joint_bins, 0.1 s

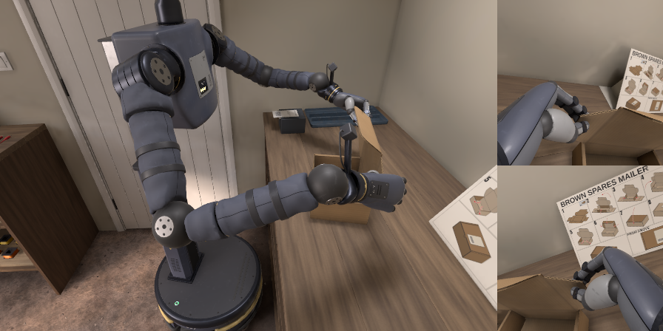R joints 23 38 -11 96 71 -51 39, 618 -222 1041, 16 83 -54, 98 -19 1, 0, tips 15 38 124, 23 51 125, 7 52 125, -10 40 59, -21 40 54. L joints 40 45 -49 105 40 -36 89, 613 102 1040, 22 -82 -53, -97 -26 0, 0, tips 15 -39 124, 24 -52 126, 5 -53 125, -10 -40 58, -21 -40 52. Torso joints 772. Base. Camera 442 -782 1439, -20 81 -55, 98 21 -5

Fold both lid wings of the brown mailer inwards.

118 127 132 144 103 131 155 0 128 128 128 128 128 128 128 128 128 128 128 128 128 128 128 117 122 136 140 98 111 151 0 128 128 128 128 128 128 128 128 128 128 128 128 128 128 128 128 128 128 128
